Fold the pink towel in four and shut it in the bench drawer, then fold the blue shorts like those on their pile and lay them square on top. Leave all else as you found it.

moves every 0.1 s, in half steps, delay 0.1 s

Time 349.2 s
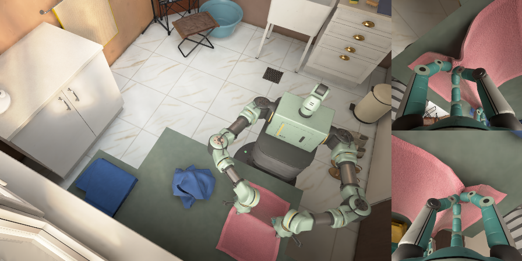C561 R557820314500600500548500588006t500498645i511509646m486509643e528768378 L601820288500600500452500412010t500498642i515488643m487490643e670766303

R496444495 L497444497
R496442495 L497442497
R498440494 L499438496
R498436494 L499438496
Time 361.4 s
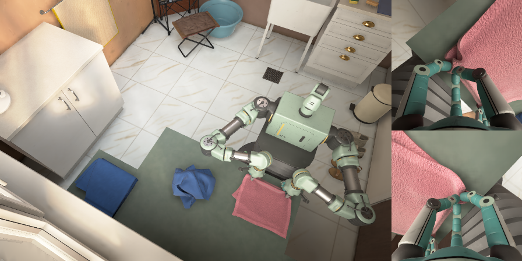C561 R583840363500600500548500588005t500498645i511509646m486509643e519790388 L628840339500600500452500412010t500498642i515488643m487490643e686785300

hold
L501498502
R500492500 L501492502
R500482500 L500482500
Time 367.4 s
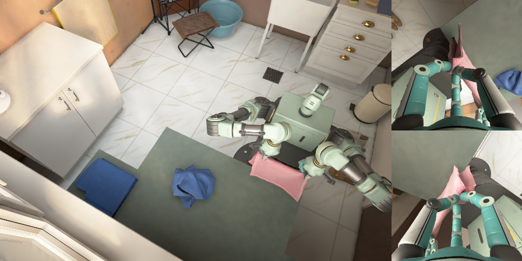C561 R586778368500600500548500588005t500498645i511509646m486509643e526744392 L631778344500600500452500412010t500498642i515488643m487490643e687741309

hold
hold
hold
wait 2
R500506503 L501506502
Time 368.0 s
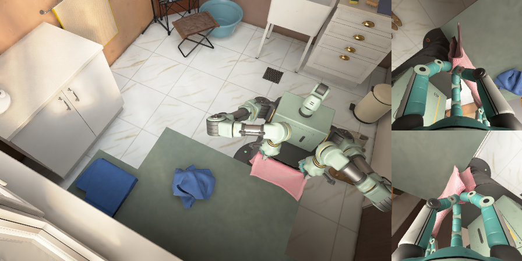C561 R586778368500600500548500588005t500498645i511509646m486509643e526744392 L631778344500600500452500412010t500498642i515488643m487490643e687741309

R500516500 L500516500
R497526497 L497526497
R496530495 L498530494
R494532492e491532492 L497532493
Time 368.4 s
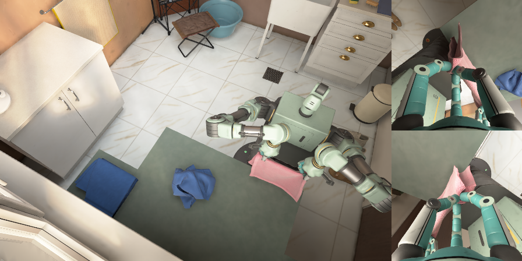C561 R586781368500600500548500588005t500498645i511509646m486509643e525746391 L631781344500600500452500412010t500498642i515488643m487490643e687743308

R494532492 L495532491
R493532488 L493532488
R490530485 L492530483
R488528479 L488530479
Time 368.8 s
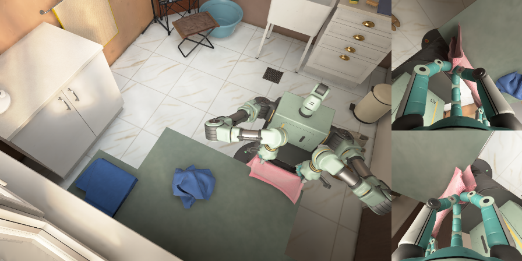C561 R585787366500600500548500588005t500498645i511509646m486509643e524750390 L630787342500600500452500412010t500498642i515488643m487490643e686747306

R484528474 L486528473
R482528468 L482528468
R479528465 L478526464
R477528462 L478528464
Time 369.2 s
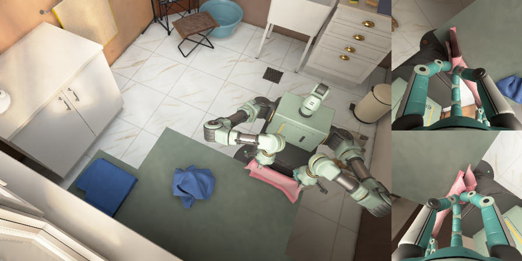C561 R582792361500600500548500588005t500498645i511509646m486509643e523754390 L627792336500600500452500412010t500498642i515488643m487490643e686751305

R477528462 L479530461
R477530462500500500500 L479530461500500500500
R477530462502500499500 L479530461502500499500
R476530460 L479530461
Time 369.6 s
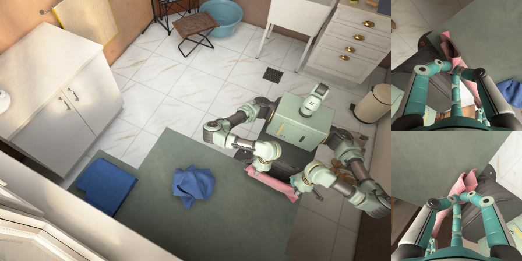C561 R578797354500600501548499588005t500498645i511509646m486509643e522757390 L623797330501600501452501412010t500498642i515488643m487490643e686754304

R476530460502500499500 L477530459502500499500
R474532459502500499500 L476532458502500499500
R476532458503500497500 L476532458
R476532458 L476534458503500497500
